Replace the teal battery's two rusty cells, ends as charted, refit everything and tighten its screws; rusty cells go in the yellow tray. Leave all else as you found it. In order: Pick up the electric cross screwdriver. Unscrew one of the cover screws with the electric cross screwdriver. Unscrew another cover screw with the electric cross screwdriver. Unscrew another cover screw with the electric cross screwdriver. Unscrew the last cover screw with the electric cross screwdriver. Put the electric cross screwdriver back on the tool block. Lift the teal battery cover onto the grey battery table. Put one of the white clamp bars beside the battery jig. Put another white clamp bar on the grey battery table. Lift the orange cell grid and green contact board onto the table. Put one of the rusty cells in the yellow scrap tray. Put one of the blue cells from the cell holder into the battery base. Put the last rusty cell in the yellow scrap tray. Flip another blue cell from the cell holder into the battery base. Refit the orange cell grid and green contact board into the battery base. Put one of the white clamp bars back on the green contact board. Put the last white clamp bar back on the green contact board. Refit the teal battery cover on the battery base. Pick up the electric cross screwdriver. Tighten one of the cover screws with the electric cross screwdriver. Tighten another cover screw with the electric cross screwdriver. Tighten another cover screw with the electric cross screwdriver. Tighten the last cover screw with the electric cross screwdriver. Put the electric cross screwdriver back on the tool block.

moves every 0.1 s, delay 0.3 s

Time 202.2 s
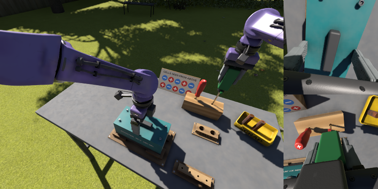C545 R592585356499600498590500457046e606534274 L501614320500600500544500590094e447513275 E503545

hold
R498498498 L500497500
R487495492500498500500 L500485500
R474492483500495500500 L500470500
R456487472500492500500 L500452499499500498500
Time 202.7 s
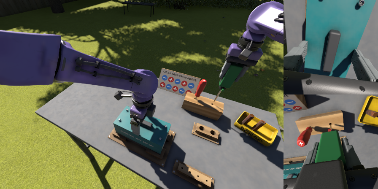C545 R592582356499600498590500457046e605534274 L501614320500600500544500590094e447513274 E503545

R444483464501490500500 L500442498498498495500
R436480459501489500500e498482481 L504448495494495485500
R433480458500489500500e495482483 L507461494489491476500
R433481458500489500500e491482487 L511473493486489468500
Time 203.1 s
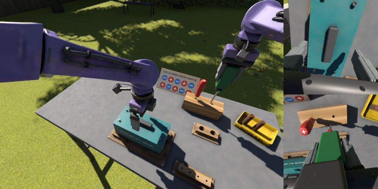C545 R583580350499600499592500462046e606531270 L501604320501600499544500590094e444511271 E503545

R432481459500488500500e486480488 L513476493486488465500
R432481458500488500500e482480490 L513476492487487463500
R432480457500488500500e478480492 L513474491489487463500
R434481457500489500500e475480493 L513474492490487463500
